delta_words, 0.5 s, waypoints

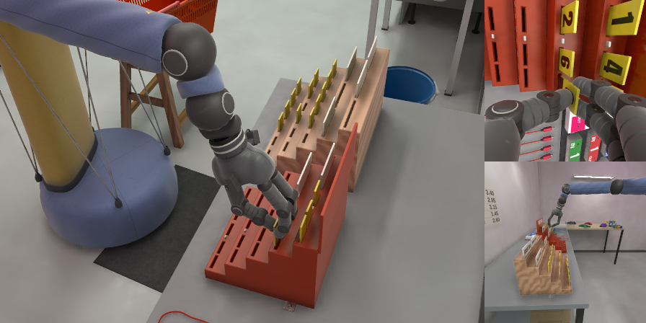R 17 857 736, 36 92 -14, 86 -39 -32, 0, tips 0 -2 172, 15 18 180, -15 17 180. Base. Camera 1054, -3 69 72, 100 4 0

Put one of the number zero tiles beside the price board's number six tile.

R right 1 down 5 near 2 ccw 2t500507496i500493498m500490496 B500500500
